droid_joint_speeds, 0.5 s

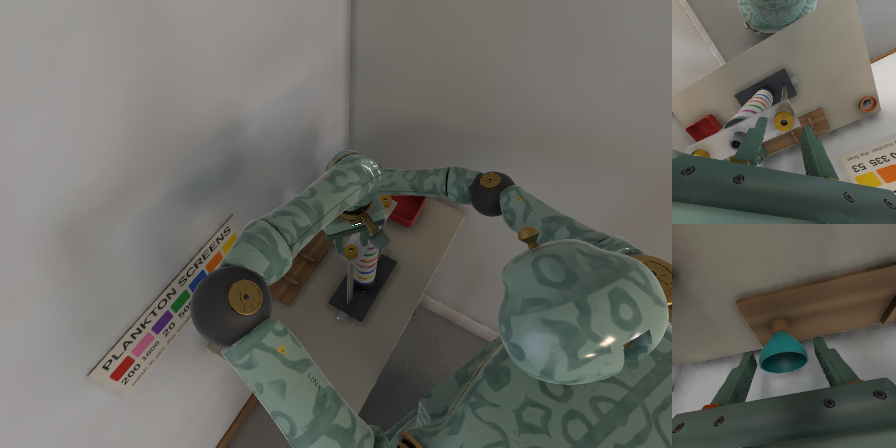R joints 85 10 -105 43 95 -42 26, 714 -98 63, 48 22 -85, -41 91 0, 72. L joints 130 13 -113 94 146 -89 81, 465 25 316, 1 -1 -100, 28 96 -1, 42. Torso joints 295. Base. Camera 116 291 1051, 46 -30 -83, -57 -82 -1

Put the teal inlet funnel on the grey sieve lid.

[0.00, 0.00, 0.00, 0.00, 0.00, 0.00, 0.00, 0.55, 0.00, 0.00, 0.00, 0.00, 0.00, 0.00, 0.00, 0.62, 0.000, 0.000, 0.000, 0.000]
